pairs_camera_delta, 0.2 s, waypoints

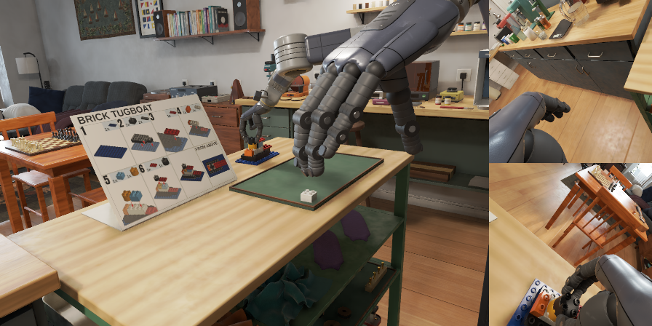R 28 -86 1379, 5 95 29, -82 -13 56, 23, tips 15 28 124, 23 66 125, 6 66 125, -11 43 56, -22 41 51. L 113 -12 371, 6 96 29, 96 -13 23, 96, tips 15 12 123, 21 -106 124, 4 -106 125, -13 -107 122, -28 -104 102. Base. Camera 396, -6 -96 -29

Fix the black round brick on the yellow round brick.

R: position x=+2 y=+10 z=+3 rotation rx=-0.6 ry=+0.1 rz=-0.6 grip=-15 thumb thumb_x=+4 thumb_y=+31 thumb_z=-12 index index_x=-2 index_y=-13 index_z=-4 middle middle_x=+0 middle_y=-16 middle_z=-6 ring ring_x=+0 ring_y=+0 ring_z=+0 little little_x=+0 little_y=+0 little_z=+1 | L: position x=-1 y=+0 z=+1 rotation rx=-0.1 ry=+0.0 rz=-0.1 | base forward=+0 left=+0 turn_left=+0.0
